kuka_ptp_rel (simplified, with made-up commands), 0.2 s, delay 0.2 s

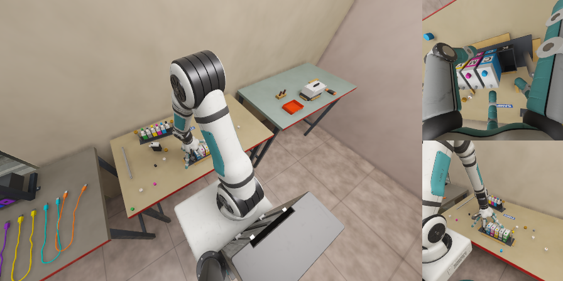R joints -5 28 129 -28 27 14, 452 -15 80, 0 -21 -98, 96 28 -6, 94, tips 0 -55 146, 112 -36 130, 32 44 146, -32 44 146, -110 -35 132. Torso joints 785. Base. Camera 3 148 861, 49 -31 -82, -53 -85 0

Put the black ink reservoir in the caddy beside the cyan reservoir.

PTP_REL {A1 0.00, A2 -0.55, A3 0.02, A4 0.48, A5 0.47, A6 -0.54}
GRIP(93.9)
